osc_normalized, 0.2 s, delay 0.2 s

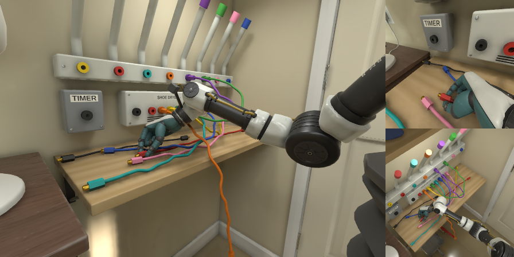R 597 -308 794, 8 62 -78, 98 -17 -4, 6, tips 15 31 124, 16 61 125, 7 44 66, -10 40 58, -21 40 53. Base. Camera 258 113 979, 40 -90 -20, -91 -41 3

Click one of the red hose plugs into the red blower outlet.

[-0.024, 0.006, 0.000, 0.000, 0.000, 0.000, 1.00, 0.000, 0.000, 0.000, 0.000, 0.000, 0.000, 0.000, 0.000, 0.000, -0.005, 0.010, -0.009, 0.000, 0.000, 0.000, 0.000, 0.000, 0.000]
